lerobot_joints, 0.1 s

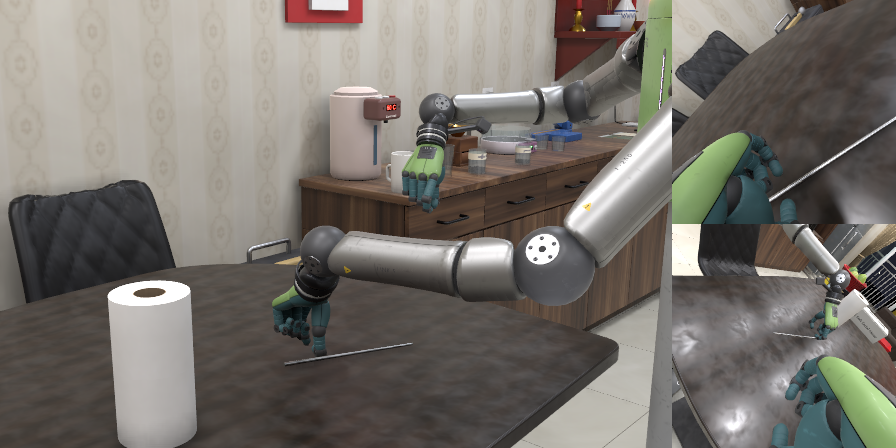R joints 30 67 -37 101 102 -69 -62, 450 -318 167, 0 1 -100, 18 98 1, 16, tips 17 25 106, 17 69 107, 6 43 74, -10 40 66, -21 39 59. L joints 42 19 -45 63 62 -56 -38, 625 86 23, 0 0 -100, -52 85 0, 15, tips 17 -26 106, 17 -68 108, 6 -43 74, -10 -40 66, -21 -39 59. Camera 403 1283 522, 14 -96 -23, -99 -15 0
{"right_j1.pos": 30.2, "right_j2.pos": 67.2, "right_j3.pos": -37.0, "right_j4.pos": 101.3, "right_j5.pos": 102.2, "right_j6.pos": -69.3, "right_j7.pos": -61.5, "right_grip.pos": 16, "right_thumb_x.pos": 16.7, "right_thumb_y.pos": 25.2, "right_thumb_z.pos": 106.0, "right_index_x.pos": 17.1, "right_index_y.pos": 68.6, "right_index_z.pos": 107.5, "right_middle_x.pos": 6.2, "right_middle_y.pos": 43.2, "right_middle_z.pos": 74.3, "right_ring_x.pos": -9.7, "right_ring_y.pos": 39.8, "right_ring_z.pos": 65.9, "right_little_x.pos": -21.5, "right_little_y.pos": 39.1, "right_little_z.pos": 59.4, "left_j1.pos": 41.6, "left_j2.pos": 18.5, "left_j3.pos": -45.0, "left_j4.pos": 63.4, "left_j5.pos": 61.8, "left_j6.pos": -56.3, "left_j7.pos": -38.5, "left_grip.pos": 16, "left_thumb_x.pos": 17.3, "left_thumb_y.pos": -25.6, "left_thumb_z.pos": 106.4, "left_index_x.pos": 17.0, "left_index_y.pos": -68.3, "left_index_z.pos": 108.0, "left_middle_x.pos": 6.0, "left_middle_y.pos": -43.1, "left_middle_z.pos": 74.3, "left_ring_x.pos": -10.2, "left_ring_y.pos": -40.1, "left_ring_z.pos": 65.7, "left_little_x.pos": -21.4, "left_little_y.pos": -38.8, "left_little_z.pos": 59.2}

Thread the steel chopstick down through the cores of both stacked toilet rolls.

{"right_j1.pos": 30.2, "right_j2.pos": 67.2, "right_j3.pos": -37.0, "right_j4.pos": 101.3, "right_j5.pos": 102.2, "right_j6.pos": -69.2, "right_j7.pos": -61.6, "right_grip.pos": 17, "right_thumb_x.pos": 17.2, "right_thumb_y.pos": 24.8, "right_thumb_z.pos": 106.6, "right_index_x.pos": 16.8, "right_index_y.pos": 68.5, "right_index_z.pos": 107.4, "right_middle_x.pos": 6.2, "right_middle_y.pos": 43.3, "right_middle_z.pos": 74.5, "right_ring_x.pos": -9.7, "right_ring_y.pos": 39.6, "right_ring_z.pos": 65.3, "right_little_x.pos": -20.8, "right_little_y.pos": 39.2, "right_little_z.pos": 59.1, "left_j1.pos": 44.5, "left_j2.pos": 16.8, "left_j3.pos": -43.9, "left_j4.pos": 55.3, "left_j5.pos": 65.2, "left_j6.pos": -56.2, "left_j7.pos": -45.2, "left_grip.pos": 16, "left_thumb_x.pos": 17.2, "left_thumb_y.pos": -25.5, "left_thumb_z.pos": 106.4, "left_index_x.pos": 16.9, "left_index_y.pos": -68.1, "left_index_z.pos": 107.9, "left_middle_x.pos": 6.0, "left_middle_y.pos": -43.3, "left_middle_z.pos": 73.8, "left_ring_x.pos": -10.2, "left_ring_y.pos": -40.1, "left_ring_z.pos": 65.6, "left_little_x.pos": -20.6, "left_little_y.pos": -39.0, "left_little_z.pos": 58.7}
